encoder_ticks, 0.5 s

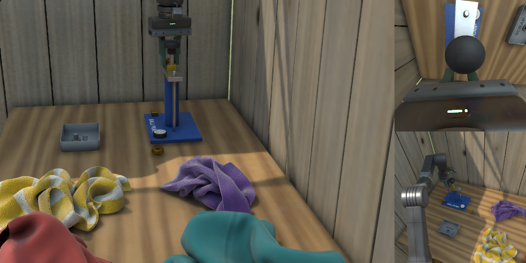R joints -24 56 35 0 89 102, 716 216 189, -1 0 -100, -98 -20 1, 27. Torso joints 411. Base. Camera 550 -1298 575, 15 92 -37, 99 -16 2
1779,2686,2452,2048,3057,3209,27,411,0,0,2048

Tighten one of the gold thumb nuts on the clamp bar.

1778,2687,2451,2046,3053,3836,37,411,0,0,2048
